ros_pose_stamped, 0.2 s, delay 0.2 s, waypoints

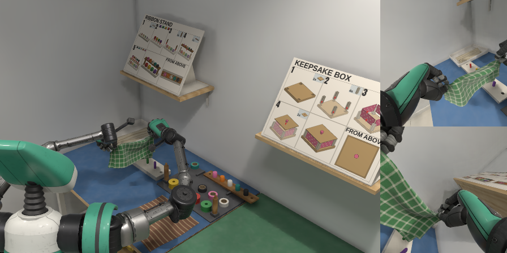R 781 -288 232, 64 27 -71, 52 52 67, 0, tips 16 42 123, 21 53 126, 4 52 124, -13 47 122, -28 49 110. L 646 -139 240, 35 -15 -92, -78 -60 -19, 0, tips 15 -45 122, 23 -58 126, 3 -55 125, -13 -50 122, -28 -52 109. Base. Camera -888 -489 1165, 88 1 -47, 2 -100 1
right_pose: {position: {x: 0.7812, y: -0.2876, z: 0.2323}, orientation: {x: 0.398, y: 0.836, z: 0.284, w: 0.250}}
right_gripper: {position: 0.0000}
right_thumb: {thumb_x: 0.0162, thumb_y: 0.0418, thumb_z: 0.1232}
right_index: {index_x: 0.0215, index_y: 0.0529, index_z: 0.1259}
right_middle: {middle_x: 0.0043, middle_y: 0.0519, middle_z: 0.1245}
right_ring: {ring_x: -0.0125, ring_y: 0.0471, ring_z: 0.1220}
right_little: {little_x: -0.0276, little_y: 0.0493, little_z: 0.1097}
left_pose: {position: {x: 0.6460, y: -0.1394, z: 0.2404}, orientation: {x: -0.873, y: 0.447, z: -0.194, w: 0.012}}
left_gripper: {position: 0.0000}
left_thumb: {thumb_x: 0.0155, thumb_y: -0.0451, thumb_z: 0.1216}
left_index: {index_x: 0.0234, index_y: -0.0575, index_z: 0.1255}
left_middle: {middle_x: 0.0030, middle_y: -0.0552, middle_z: 0.1249}
left_ring: {ring_x: -0.0126, ring_y: -0.0501, ring_z: 0.1217}
left_little: {little_x: -0.0276, little_y: -0.0520, little_z: 0.1089}
base: {forward: 0.0000, left: 0.0000, turn_left: 0.000}

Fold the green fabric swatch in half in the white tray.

right_pose: {position: {x: 0.7816, y: -0.2878, z: 0.2317}, orientation: {x: 0.398, y: 0.835, z: 0.284, w: 0.250}}
right_thumb: {thumb_x: 0.0170, thumb_y: 0.0547, thumb_z: 0.1180}
right_index: {index_x: 0.0205, index_y: 0.0421, index_z: 0.1218}
right_middle: {middle_x: 0.0038, middle_y: 0.0493, middle_z: 0.1231}
right_little: {little_x: -0.0275, little_y: 0.0498, little_z: 0.1097}
left_pose: {position: {x: 0.6459, y: -0.1386, z: 0.2409}, orientation: {x: -0.873, y: 0.448, z: -0.191, w: 0.013}}
left_thumb: {thumb_x: 0.0194, thumb_y: -0.0695, thumb_z: 0.1086}
left_index: {index_x: 0.0199, index_y: -0.0397, index_z: 0.1175}
left_middle: {middle_x: 0.0041, middle_y: -0.0462, middle_z: 0.1207}
left_ring: {ring_x: -0.0126, ring_y: -0.0510, ring_z: 0.1217}
left_little: {little_x: -0.0275, little_y: -0.0529, little_z: 0.1089}
base: {forward: 0.0167, left: 0.0025, turn_left: 0.000}
